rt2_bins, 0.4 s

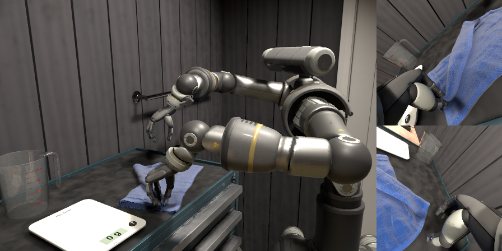R 654 199 1063, -1 0 -100, 91 42 -1, 37, tips 13 14 105, 18 64 106, 3 63 105, -10 64 102, -23 66 92. L 556 490 987, 0 0 -100, -100 9 0, 0, tips 11 -30 106, 14 -44 106, 2 -43 106, -10 -39 102, -23 -40 92. Camera 308 1177 1353, 24 -94 -23, -97 -24 -2

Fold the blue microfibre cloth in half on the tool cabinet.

0 150 164 87 128 127 132 145 128 129 128 128 128 128 128 128 128 128 128 128 128 128 128 128 128 128 128 128 128 255 128 128 128 128 128 128 128 128 128 128 128 128 128 128 128
